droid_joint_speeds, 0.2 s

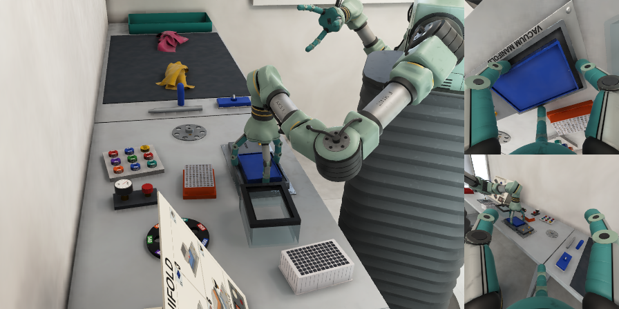R joints 9 38 21 128 -93 84 -130, 397 -209 290, 38 92 -7, 87 -38 -30, 142, tips 0 -82 147, 71 41 147, -71 41 147. L joints 40 54 -41 115 115 -132 35, 419 326 39, 0 0 -100, -50 86 0, 117, tips 0 68 147, 54 -32 148, -60 -35 146. Torso joints 416. Base. Camera 152 1350 683, 28 -82 -50, -94 -33 2

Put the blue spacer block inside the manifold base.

[0.00, 0.00, 0.00, 0.00, 0.00, 0.00, 0.00, 0.00, 0.000, 0.000, 0.000, 0.000, 0.000, 0.000, 0.000, 0.000, 0.000, 0.21, 0.08, -0.11, 0.07, 0.22, -0.06, 0.14, 0.12, 0.000, 0.000, 0.000, 0.013, -0.006, -0.005, 0.000, 0.000, 0.000, 0.000, 0.000, 0.000, 0.00]
